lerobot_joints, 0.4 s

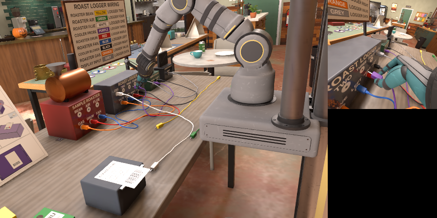R joints -3 46 -14 97 96 -24 -8, 601 -169 97, 57 1 -82, 2 -100 0, 5, tips 13 26 104, 13 49 105, 6 38 54. Torso joints 583. Base. Camera -60 822 448, 44 -82 -37, -89 -45 -8
{"j1.pos": -2.8, "j2.pos": 45.6, "j3.pos": -14.4, "j4.pos": 96.8, "j5.pos": 96.2, "j6.pos": -24.0, "j7.pos": -7.7, "grip.pos": 6, "thumb_x.pos": 13.2, "thumb_y.pos": 25.9, "thumb_z.pos": 104.1, "index_x.pos": 13.3, "index_y.pos": 48.6, "index_z.pos": 105.2, "middle_x.pos": 5.6, "middle_y.pos": 37.8, "middle_z.pos": 53.9, "t1.pos": 583.0, "forward.pos": 0.0, "left.pos": 0.0, "turn_left.pos": 0.0}

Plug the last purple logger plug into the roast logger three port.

{"j1.pos": 4.4, "j2.pos": 47.5, "j3.pos": -5.9, "j4.pos": 88.3, "j5.pos": 110.3, "j6.pos": -29.6, "j7.pos": -31.9, "grip.pos": 0, "thumb_x.pos": 12.9, "thumb_y.pos": 30.9, "thumb_z.pos": 102.8, "index_x.pos": 13.6, "index_y.pos": 43.2, "index_z.pos": 103.4, "middle_x.pos": 5.6, "middle_y.pos": 37.8, "middle_z.pos": 54.1, "t1.pos": 583.0, "forward.pos": 0.0, "left.pos": 0.0, "turn_left.pos": 0.0}
